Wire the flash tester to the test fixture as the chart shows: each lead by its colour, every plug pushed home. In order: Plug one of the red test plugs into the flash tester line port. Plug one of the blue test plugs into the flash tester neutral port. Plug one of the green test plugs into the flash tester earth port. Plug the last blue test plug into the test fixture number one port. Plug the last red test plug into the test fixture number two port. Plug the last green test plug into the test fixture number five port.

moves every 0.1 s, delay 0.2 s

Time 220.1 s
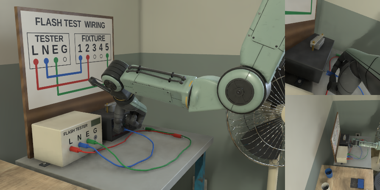C511 R483580481477596517559500580000t521543628i524567631m508554576r486552567e556527401

R496500502500502500500t504516492i504484490m500500501r500500501
R493499503500504500500t504520490i504480487
R492499504500504500500t505521489
R492500504500504500500r500500499
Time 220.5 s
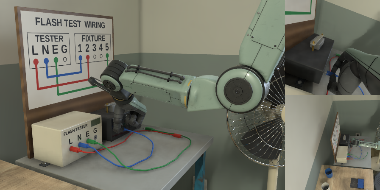C511 R483580482477596517561500579000t521543628i525567631m508554576r486552568e554527402

R490499505i504479486m500500499
R489499505501502500500
R490499505
hold
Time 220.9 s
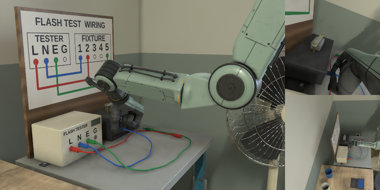C511 R482580482479596518565500576000t519543628i525567631m508554576r486552567e551526403

hold
R499499502499494501500
R504499500499489501500
R505499499500492500500
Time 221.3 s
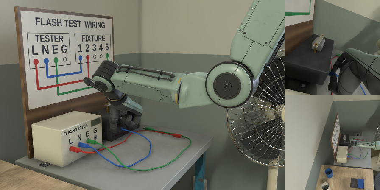C511 R481580483479596519565499576000t519543628i525567631m508554576r486552567e552526403

hold
hold
Rt504516492i503484490
Rt501506498i501494497
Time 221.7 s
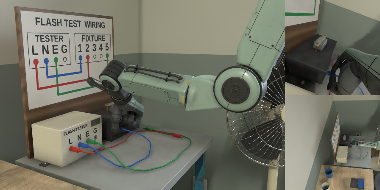C511 R481580483477596517558500582000t522543628i525567631m508554576r486552567e555527402

R502499499t500499500i501500500
Ri500501500
Rt500500499
Rt500500499i500501499
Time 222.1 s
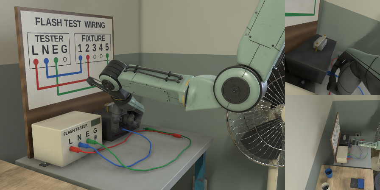C511 R481580482477596517558500582001t522541629i525568632m508554576r486552567e555527402

Rt500497499i500503499
Rt500493500i499509499m500499504r500499504
Ri498507500m500498508r500499506
Rt500498501m500498509r500499506
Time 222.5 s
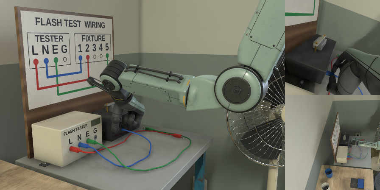C511 R482580482477596517558500582003t522540628i525569631m508554576r486552567e555527402

Rt500501500m500500507r500499506
Rt500502500i500499500m500500506r500499506
Rm500500503r500499505
Rm500500502r500499503
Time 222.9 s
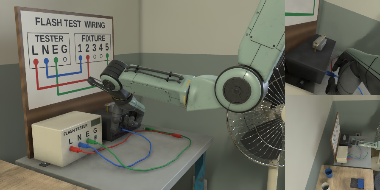C511 R482580482477596517558500582009t522536629i523576631m508552585r486550574e555527402

Rm500501501
R501498500i500501500
R504487498
R510478496m500500501
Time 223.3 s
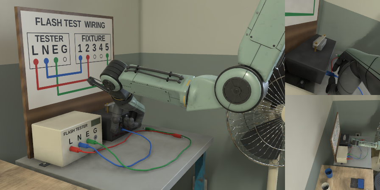C511 R482580482477596517558500582008t522537628i523576631m508552589r487548579e555527402

R525480495500499500500
R537488496500496500500
R532495499500486500500
R520499504500475499500
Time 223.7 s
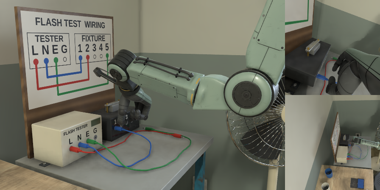C511 R490572481476596516556500583009t522537628i524577631m508552590r487548580e560529399

R513501506500471499500
R511502507500471499500
R510502507500472499500
R510502506500474500500
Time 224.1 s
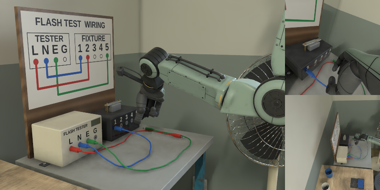C511 R498571482473596506523500597009t522537628i524577631m508552590r487548580e574532393

R510502506501475500500
R509502506501475500500
R508502506500476500500
R508501506500476499500
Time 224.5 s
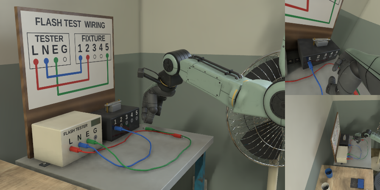C511 R503572484474597495482500598009t522537628i524577631m508552590r487548580e579533391

R509501506501476499500
R509502507501475499500
R510502507500473499500
R510502507500472499500
